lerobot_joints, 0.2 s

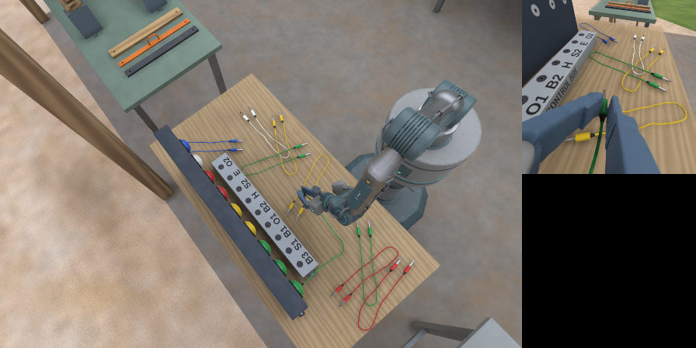R joints -6 47 114 -79 52 -10, 543 -136 102, 13 -76 -63, -98 -3 -17, 11. Torso joints 232. Base. Camera 836 157 1382, -15 -33 -93, -78 61 -9
{"j1.pos": -6.4, "j2.pos": 47.3, "j3.pos": 114.4, "j4.pos": -78.9, "j5.pos": 52.1, "j6.pos": -10.3, "grip.pos": 13, "t1.pos": 232.1, "forward.pos": 0.0, "left.pos": 0.0, "turn_left.pos": 0.0}

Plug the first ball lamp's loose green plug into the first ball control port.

{"j1.pos": -4.6, "j2.pos": 44.3, "j3.pos": 111.4, "j4.pos": -70.1, "j5.pos": 47.3, "j6.pos": -15.1, "grip.pos": 0, "t1.pos": 232.1, "forward.pos": 0.0, "left.pos": 0.0, "turn_left.pos": 0.0}
